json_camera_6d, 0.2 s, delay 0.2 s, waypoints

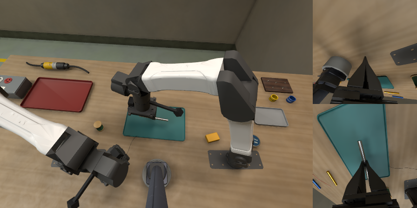R -9 54 648, -3 48 87, -17 86 -48, 9. L -146 248 547, 29 42 86, -67 -56 49, 0. Camera 631, 0 -54 -84
{"right": {"position": [-0.009, 0.054, 0.648], "rotation": [0.985, 0.164, -0.059, -0.172, 0.859, -0.482], "gripper": 0.009}, "left": {"position": [-0.146, 0.248, 0.547], "rotation": [-0.689, 0.714, -0.120, -0.666, -0.559, 0.494], "gripper": 0.000}}

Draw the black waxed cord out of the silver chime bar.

{"right": {"position": [-0.014, 0.060, 0.657], "rotation": [0.985, 0.157, -0.074, -0.173, 0.859, -0.482], "gripper": 0.000}, "left": {"position": [-0.162, 0.264, 0.563], "rotation": [-0.654, 0.735, -0.180, -0.740, -0.572, 0.354], "gripper": 0.000}}
